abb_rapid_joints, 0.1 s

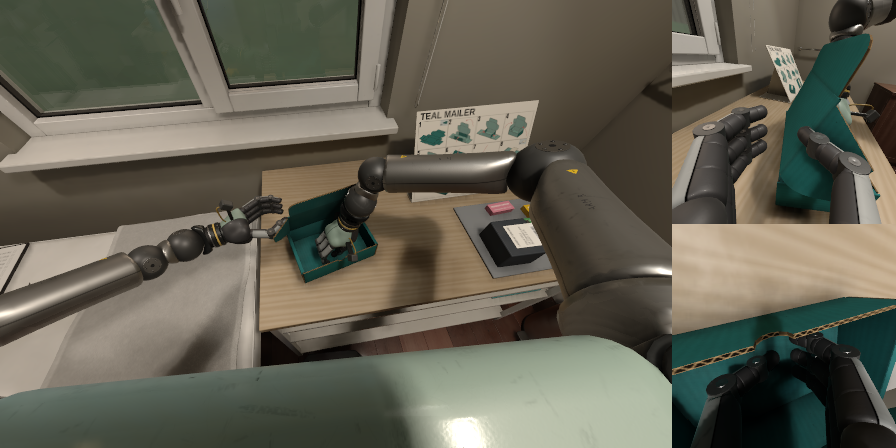R joints 78 28 -102 99 -57 -1 53, 463 -19 23, -8 33 -94, -24 91 34, 12, tips 0 -14 143, 23 15 147, 0 15 147, -23 14 146. L joints 40 65 -78 107 6 28 145, 522 111 160, 38 -92 -9, -92 -39 0, 34, tips 0 25 145, 23 -28 147, 0 -27 146, -23 -27 147. Torso joints 734. Base. Head -5 55. Camera 124 -6 670, 57 -5 -82, -9 -100 0
T_ROB_R: MoveAbsJ [78.5,27.9,-102.3,98.7,-57.4,-1.4,53.5], vmax, fine, tool0;
T_ROB_R: g_MoveTo 11.9;
T_ROB_R: Set_thumb [0.0,-14.4,143.1];
T_ROB_R: Set_index [23.0,14.9,146.7];
T_ROB_R: Set_middle [0.0,15.2,146.6];
T_ROB_R: Set_ring [-23.0,14.5,146.4];
T_ROB_L: MoveAbsJ [40.3,64.9,-77.8,106.8,5.8,27.7,145.0], vmax, fine, tool0;
T_ROB_L: g_MoveTo 34.3;
T_ROB_L: Set_thumb [0.0,25.1,144.5];
T_ROB_L: Set_index [23.0,-27.6,146.8];
T_ROB_L: Set_middle [0.0,-26.9,146.3];
T_ROB_L: Set_ring [-23.0,-27.1,146.8];
Set_torso [734.5];
Set_base [0.0,0.0,0.0];
Set_head [-5.0,55.1];

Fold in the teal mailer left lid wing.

T_ROB_R: MoveAbsJ [77.4,27.9,-102.8,97.8,-56.5,-1.6,52.6], vmax, fine, tool0;
T_ROB_R: g_MoveTo 32.0;
T_ROB_R: Set_thumb [0.0,-34.4,149.0];
T_ROB_R: Set_index [23.0,14.4,146.7];
T_ROB_R: Set_middle [0.0,15.3,146.6];
T_ROB_R: Set_ring [-23.0,14.6,146.2];
T_ROB_L: MoveAbsJ [38.1,69.4,-77.2,107.5,7.3,31.4,145.3], vmax, fine, tool0;
T_ROB_L: g_MoveTo 49.1;
T_ROB_L: Set_thumb [0.0,39.5,146.4];
T_ROB_L: Set_index [23.0,-27.8,146.1];
T_ROB_L: Set_middle [0.0,-27.0,146.2];
T_ROB_L: Set_ring [-23.0,-27.0,146.7];
Set_torso [733.6];
Set_base [0.0,-0.2,0.0];
Set_head [-4.9,55.0];
